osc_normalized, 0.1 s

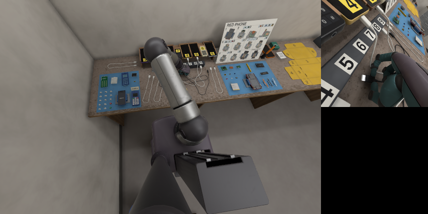R 586 -136 2, 0 -1 -100, 7 -100 0, 3, tips 15 34 107, 26 57 109, 6 45 63, -10 43 56, -22 42 51. Base. Camera -2 147 793, 36 -5 -93, -13 -99 0

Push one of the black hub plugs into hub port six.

[0.000, 0.000, 0.000, 0.000, 0.000, 0.000, 0.88, -0.005, -0.053, 0.016, -0.006, 0.058, 0.010, 0.000, -0.010, 0.023, 0.000, -0.004, 0.020, 0.001, -0.006, 0.013, 0.000, 0.000, 0.000]
